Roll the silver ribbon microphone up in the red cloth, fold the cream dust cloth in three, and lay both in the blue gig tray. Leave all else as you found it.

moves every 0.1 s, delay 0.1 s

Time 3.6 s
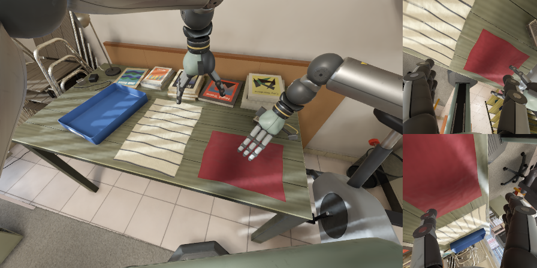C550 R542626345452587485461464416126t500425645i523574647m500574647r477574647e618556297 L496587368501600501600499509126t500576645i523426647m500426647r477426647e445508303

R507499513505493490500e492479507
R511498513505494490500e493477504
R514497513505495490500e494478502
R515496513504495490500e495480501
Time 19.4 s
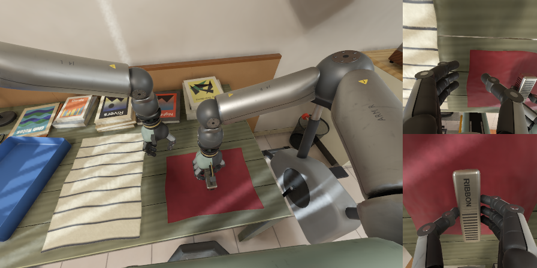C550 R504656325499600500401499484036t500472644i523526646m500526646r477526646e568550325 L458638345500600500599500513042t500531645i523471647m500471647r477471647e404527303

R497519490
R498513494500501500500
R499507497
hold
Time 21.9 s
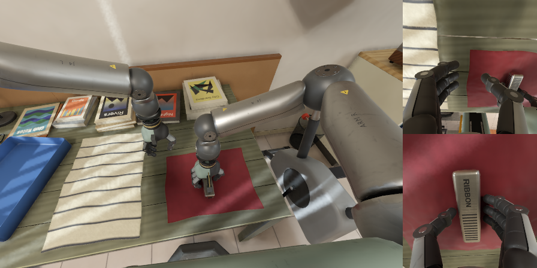C550 R503662323500600500401500487051t500464644i523534646m500534646r477533646e566555326 L458638345500600500599500513042t500531645i523471647m500471647r477471647e404527303

R499497499
R499492499
R498486497
R496480494
R490480489t500503500i500497500m500497500r500497500
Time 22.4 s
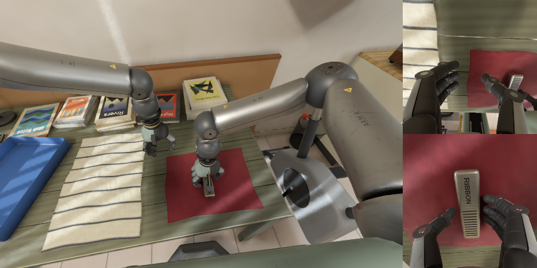C550 R503659323500600500401500487052t500464644i523534646m500534646r477534646e566553326 L458638345500600500599500513042t500531645i523471647m500471647r477471647e404527303

R482486480t500504500i500495500m500495500r500496500e492495501 L499502498
R475494472t500504500e482499502 L502508499
R470500466t500500501i500500501m500500501r500500501e471498501 L507516501
R468503463t500506500i500498500m500498500r500497500e465497499 L513524502
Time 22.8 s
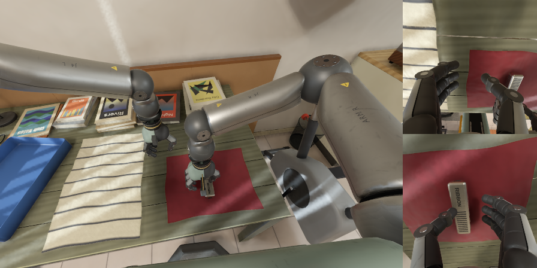C550 R496653315500600500401500487046t500467644i523530646m500530646r477531646e559550326 L458640345500600500599500513042t500531645i523471647m500471647r477471647e404528304

R468503464t500501500i500499500m500499500r500499500e467499498 L517531502
R469503465501500500500t500503500i500498500m500498500r500498500e470507497 L516529502
R470504465t500501500e472510496 L513522501
R475503470 L507513500
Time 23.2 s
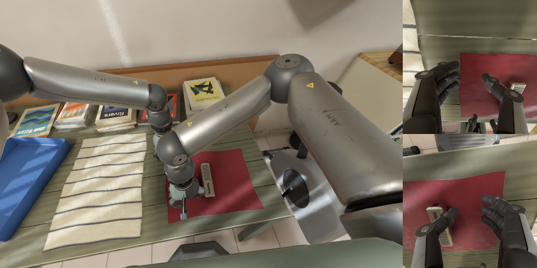C550 R482655298500600500401500486042t500469645i523529647m500529647r477529646e535551324 L466653347500600500599500513042t500531645i523471647m500471647r477471647e414538309

R481502479 L502505499500499499500
R489502487 L499501498
Rm500501500 L498501498500500500500
hold
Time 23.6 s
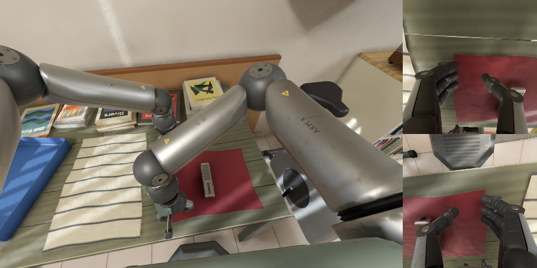C550 R475655290500600500401500486041t500470645i523529647m500528647r477529647e528552322 L468655347501600500599499514042t500531645i523471647m500471647r477471647e414539310

hold
R499500499
hold
hold
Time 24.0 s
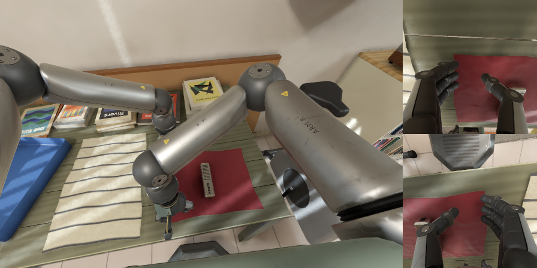C550 R475655290500600500401500487042t500470645i523529647m500529647r477529647e528552322 L467655347500600500599500513042t500531645i523471647m500471647r477471647e414539310

L498500498
hold
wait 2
R498506499 L497506498
R496516499499500501500 L494516499
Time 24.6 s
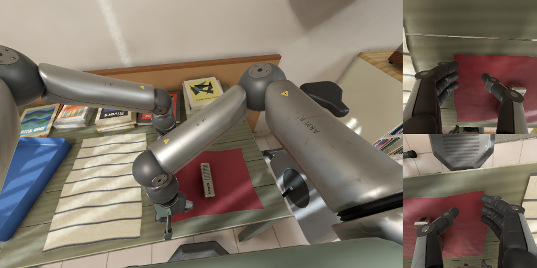C550 R475655290500600500401500486042t500470645i523529647m500529647r477529647e528553322 L467655347500600500599500513042t500531645i523471647m500471647r477471647e414539310

R496522500 L493523500500500501500
R498522500 L495524500
R498516499 L498518499
R499509498 L498510498
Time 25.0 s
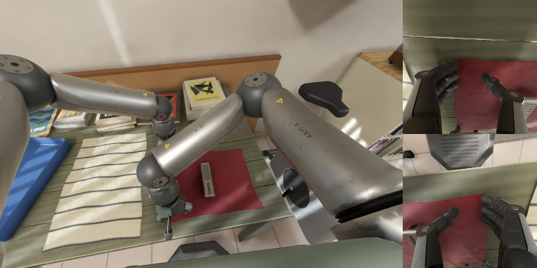C550 R474664291499600499401499487042t500470645i523529647m500529647r477529647e528559322 L465664347499600500599501513042t500531645i523471647m500471647r477471647e415545311

Ri500501500r500501500 L498506498
Ri500502500 L498505498
L498504498
Rt500499501r500502501
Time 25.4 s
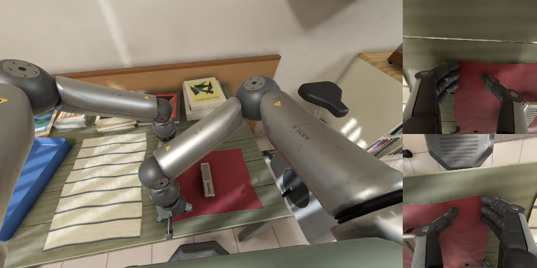C550 R474664291498600500401498487041t500470644i523528646m500529646r477528646e528559323 L465665348499600500599501513042t500531645i523471647m500471647r477471646e415545312

Ri500502501
R499503498
Ri500502501 L498503498m500499500
Lr500499500
Ri500503501
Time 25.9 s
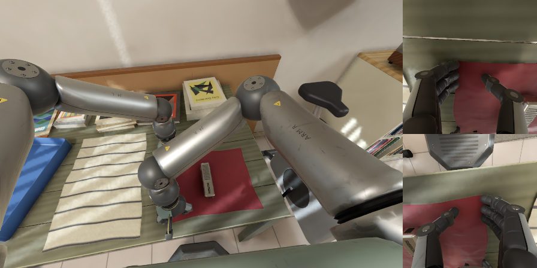C550 R474664291498600500401498487041t500470645i523528646m500529646r477528646e528559323 L465664348499600500599501513042t500531645i523471647m500471647r477471646e415545312

Rm500501501r500503501
hold
R500503499t500503500i500497500m500497500r500497500 L499503498t500497500i500504500m500503500r500503500
R501503499t500505500i500495500m500495500r500495500 L500503497t500495500i500505500m500505500r500504500
R502502499t500505500r500495500 L501503497i500505500
R502502500t500505500i500495500m500495500r500495500 Lt500495500i500505500m500505500r500504500
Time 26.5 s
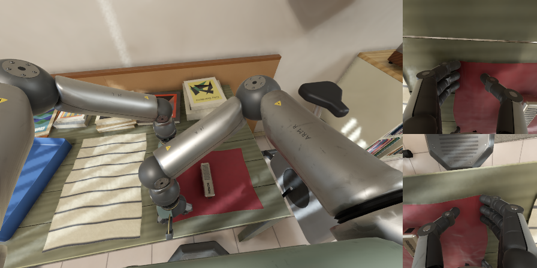C550 R474664291498600500401498486034t500473645i523525646m500525647r477525647e529559323 L466664348500600500599500513036t500528645i523475647m500475646r477474646e416545312

R502503500t500505500i500495500m500495500r500495500 L501503498t500495500i500505500m500504500r500504500
R502503500t500505500i500495500m500495500r500495500 L501503497i500505500m500504500r500504500
R502502500t500505500i500495500m500495500r500495500 L501503497500500500500t500496500i500505500m500504500r500504500
R502503500t500505500i500496500m500495500r500495500 L501504497t500496500i500505500m500504500r500504500
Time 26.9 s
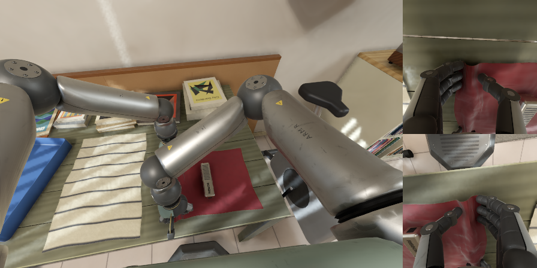C550 R475664291499600500401499486024t500478645i523519646m500519646r477519646e529559323 L467665347500600500599500514027t500523645i523481647m500479646r477478646e416546312

R502503500t500505500i500496500m500495500r500495500 L501503497t500496500i500505500m500504500r500504500
R502502500t500505500i500496500m500496500r500495500 L501503497t500496500i500505500m500504500
R502503501t500505500i500496500m500496500r500495500 L501503498t500496500i500505500m500504500r500503500
R502503500t500505500i500496500m500496500r500495500 L501503498i500505500m500504501r500503501
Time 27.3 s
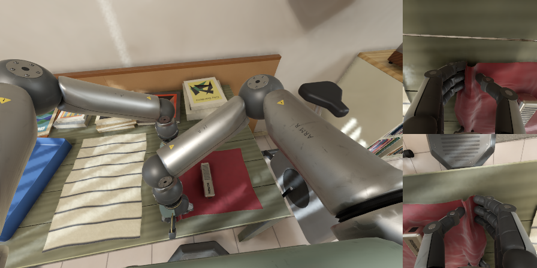C550 R476664292499600500401499487015t500482645i523515646m500515646r477514646e530559323 L468665347500600500599500513018t500519644i523486646m500483646r477482646e417546312

R502502500t500504500i500496500m500496500r500496500 L501503497t500497501i500505500m500504501r500503501
R502502500t500504500i500496500m500496500r500496500 L501503497t500497501i500505501m500504501r500504501
R502503500t500504500i500496500m500496500r500496500 L501504498t500496500i500505500m500505500r500504500
R502503500t500504500i500496500m500496500r500496500 L501503498t500496500i500505500m500505500r500505500
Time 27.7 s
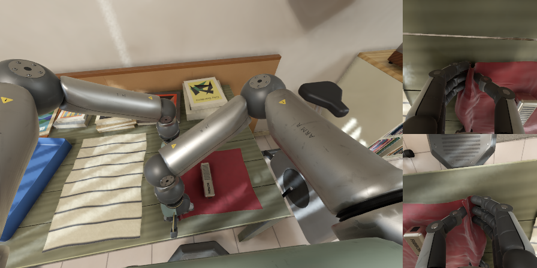C550 R477664292499600500401499487004t500487644i523510646m500509646r477508646e531559324 L469664347499600500599500513008t500515645i523492647m500489647r477487646e418546312

R502503501t500504500i500496500m500496500r500496500 L501503497t500496500i500506500m500505500r500504500
Rt500504500i500496500m500496500r500496500 L501503497t500496500i500505500m500505500r500504500
R501502500t500504501i500496501m500496501r500496501 L501503498t500496500i500505500m500505500r500504500
Rt500499500i500496500m500500501r500496500 L500503498t500496500m500505500r500504500
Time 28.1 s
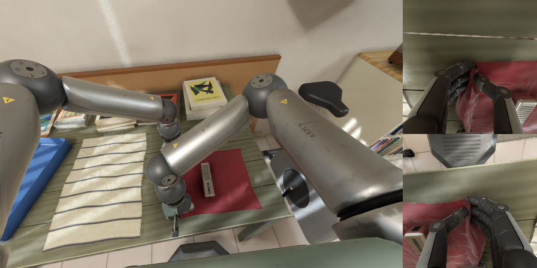C550 R478664293499600500401499486000t500490645i523505646m500507647r477504647e532559324 L470664347500600500599500514000t500511645i523498647m500494647r477492646e418546312

Ri500495500r500496500 Lt500496500m500501500r500504500
Rt500505498i500499499m500496498r500498499 Lt500499500r500504501
Rt500511496i500497498m500494498r500497498 Lt500500499r500504501
R501502500t500516493i500495497m500491497r500494497 L499503498r500505500
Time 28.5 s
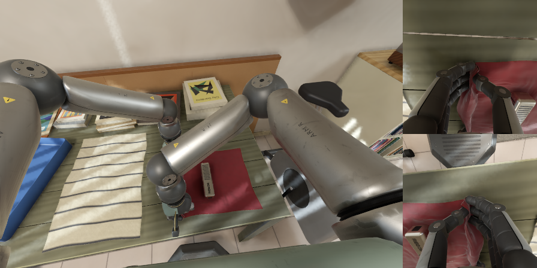C550 R478664293499600500401498486000t500490645i523502646m500507647r477500646e532559324 L470664347500600500599500513000t500511645i523500647m500493647r477497647e418546312

R501499500m500490496 L499500498t500494498i500502499m500504499r500501499
R501495499t500515493r500496498 L500496498t500488495i500505497m500506497r500502497
R501490499 L500490498t500484493i500507496m500509496r500504497
R501487499 L500487498
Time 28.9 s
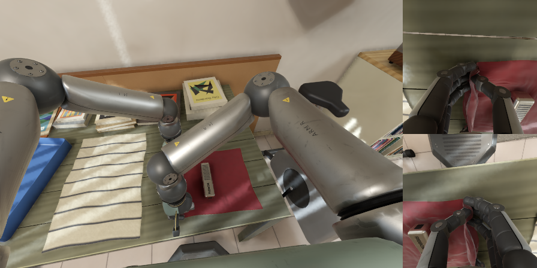C550 R479662292499600499401499487000t500493644i523498644m500510648r477496644e533558323 L471663347500600500599500513000t500509644i523503645m500492647r477500645e418545312

R500489498 L500489498
R500494498 L500494498
L499498499
hold
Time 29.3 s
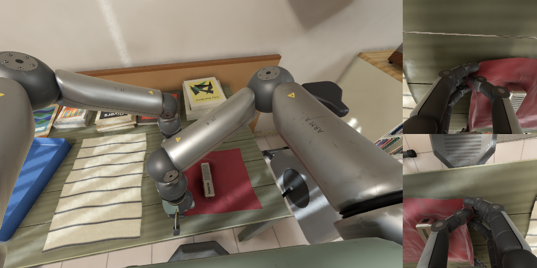C550 R479658293499600499401499486000t500494644i523497644m500510648r477496644e534555324 L471659347500600500599500513000t500507644i523507643m500491648r477502644e418542311

hold
hold
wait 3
R499502498
hold
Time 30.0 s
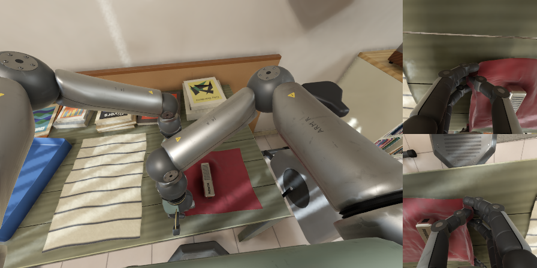C550 R479658293499600499401499486000t500494644i523497644m500510648r477496644e534555324 L471659347500600500599500513000t500507644i523507643m500491648r477502644e418542311

hold
hold
R502496499 L502495499
R507490499 L507490500
R514483500501501499500e523481504 L515482501
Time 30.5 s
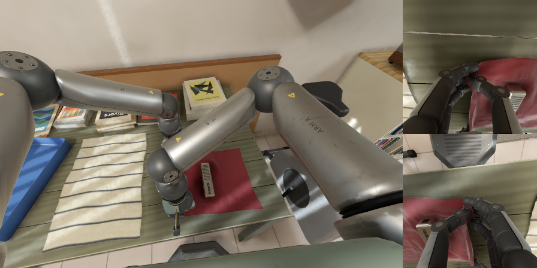C550 R480658293499600499401499486000t500494644i523497644m500510648r477496644e535554324 L472658347500600500599500513000t500507644i523507643m500491648r477502644e418542311

R520478500e526468503 L521477501500500499500
R525476501500500498500e532468502 L526475502500500498500
R528479501500500497500 L529479502500500498500
R531484502500500496500 L533484502501500497500
